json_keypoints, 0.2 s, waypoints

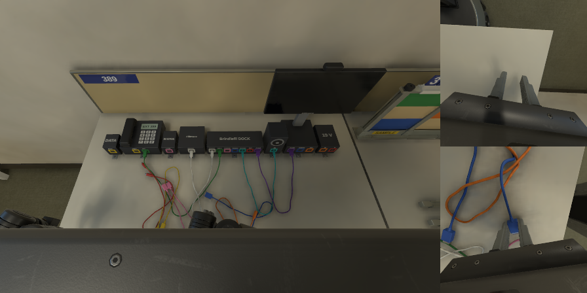R 214 19 15, 4 -16 -99, -97 -25 0, 19. L 195 531 76, 0 0 -100, 17 99 0, 30. Base. Head 0 60. Camera 117 1 829, 50 0 -87, 0 -100 0
{"right": {"points": [209.5, 38.8, 133.0, 233.1, 24.1, 14.7, 195.5, 14.5, 14.7]}, "left": {"points": [194.4, 530.8, 196.0, 199.0, 555.3, 76.0, 190.5, 506.3, 76.0]}, "base": [0.0, 0.0, 0.000], "head": [0.001, 1.046]}

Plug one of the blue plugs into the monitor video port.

{"right": {"points": [221.6, 28.9, 154.3, 234.2, 21.8, 34.7, 214.5, 16.8, 34.7]}, "left": {"points": [194.7, 530.4, 195.3, 199.6, 554.5, 75.3, 191.5, 505.4, 75.4]}, "base": [-0.3, 0.0, 0.001], "head": [0.000, 1.044]}
